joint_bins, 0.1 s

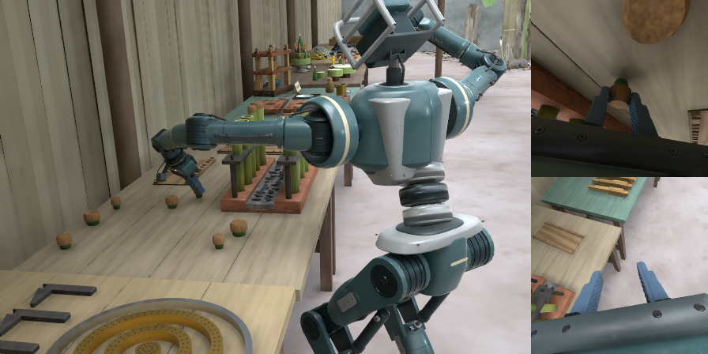R joints 136 73 -96 104 -101 90 -143, 483 -427 1138, 70 -20 -68, -21 -98 6, 50. L joints 92 48 -111 55 -46 71 91, 574 337 782, 5 -50 -86, 99 10 0, 30. Torso joints 262. Base. Camera -1023 1050 1350, 81 -50 -30, -53 -84 -5

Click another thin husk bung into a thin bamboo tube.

128 128 128 128 128 128 128 117 135 129 128 131 126 132 136 1 128 128 128 128
